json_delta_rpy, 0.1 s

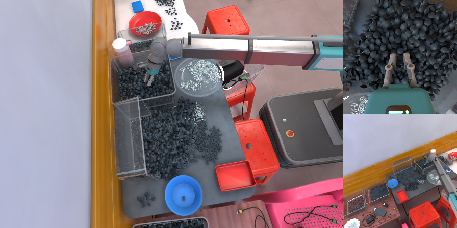R 1028 -177 58, 45 27 -85, 53 -85 2, 15. Camera 893 387 865, 4 -42 -91, -99 11 -10

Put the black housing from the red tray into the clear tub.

{"arm": {"grip": 0.36}}
